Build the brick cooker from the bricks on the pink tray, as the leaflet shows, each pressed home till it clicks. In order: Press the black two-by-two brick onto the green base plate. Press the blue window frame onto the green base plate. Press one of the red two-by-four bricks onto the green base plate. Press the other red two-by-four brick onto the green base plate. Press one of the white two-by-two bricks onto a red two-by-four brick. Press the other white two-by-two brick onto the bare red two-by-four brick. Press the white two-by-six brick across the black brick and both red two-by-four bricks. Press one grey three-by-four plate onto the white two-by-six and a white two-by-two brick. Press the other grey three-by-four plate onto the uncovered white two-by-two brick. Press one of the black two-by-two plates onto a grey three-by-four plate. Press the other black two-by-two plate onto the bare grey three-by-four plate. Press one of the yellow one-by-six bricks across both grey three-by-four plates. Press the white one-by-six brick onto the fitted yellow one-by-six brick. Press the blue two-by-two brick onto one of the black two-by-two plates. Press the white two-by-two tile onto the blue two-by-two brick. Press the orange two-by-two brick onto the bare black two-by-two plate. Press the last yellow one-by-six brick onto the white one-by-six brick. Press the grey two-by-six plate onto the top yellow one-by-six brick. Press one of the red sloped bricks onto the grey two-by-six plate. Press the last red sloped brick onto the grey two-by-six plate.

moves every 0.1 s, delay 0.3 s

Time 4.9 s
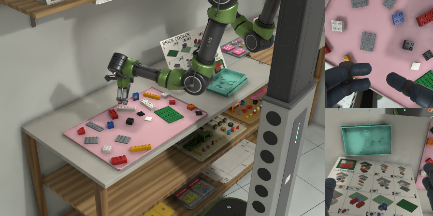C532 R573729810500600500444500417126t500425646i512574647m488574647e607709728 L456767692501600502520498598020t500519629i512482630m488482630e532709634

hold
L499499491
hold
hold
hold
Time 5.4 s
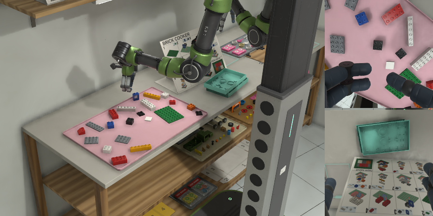C532 R582728823500600500439500420126t500425646i512574647m488574647e613709742 L459767713501600502525498597020t500519629i512482630m488482630e531709654

hold
hold
hold
hold
hold
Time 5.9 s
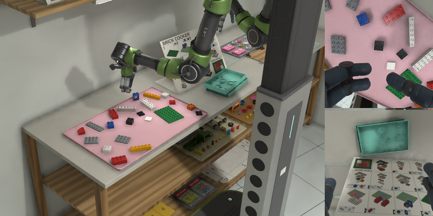C532 R582729824500600500439500420126t500425646i512574647m488574647e612709743 L458768713501600502525498597020t500519629i512482630m488482630e530709654

hold
hold
hold
R501501500 L501500500
R501504499e500505500 L501504499e500504500
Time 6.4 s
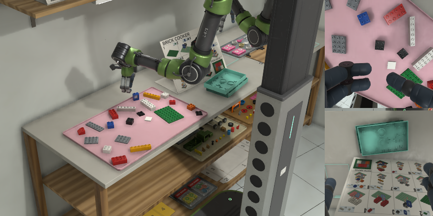C532 R582728823500600500439500420126t500425646i512574647m488574647e612709742 L459767712501600502525498597020t500519629i512482630m488482630e530709653

R501510498e500511500 L501510498e499511500
R501519498e500519501 L501519498e499519501
R501527499e500525500 L501527499e499525501
R501533500e501528499 L500533500e499528501
R501532500e500529499 L500532500e499529501
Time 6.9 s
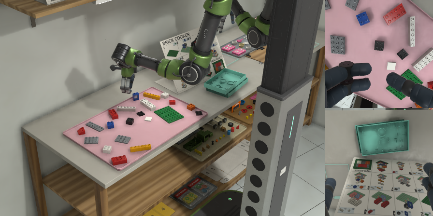C532 R582730823500600500439500420126t500425646i512574647m488574647e612710742 L459769712501600502525498597020t500519629i512482630m488482630e530710654

R501530499e500529500 L501530500e499529501
R501530499e500529500 L501529499e499529500
R501529498e500529500 L501529499e499529500
R501529499e499529501 L501529499e499529501
R500528499e499529501 L501529499e499529501
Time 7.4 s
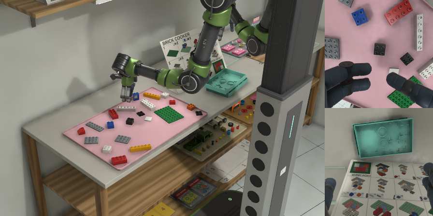C532 R582743823500600500439500420126t500425646i512574647m488574647e613720742 L459781713501600502525498597020t500519629i512482630m488482630e530720654

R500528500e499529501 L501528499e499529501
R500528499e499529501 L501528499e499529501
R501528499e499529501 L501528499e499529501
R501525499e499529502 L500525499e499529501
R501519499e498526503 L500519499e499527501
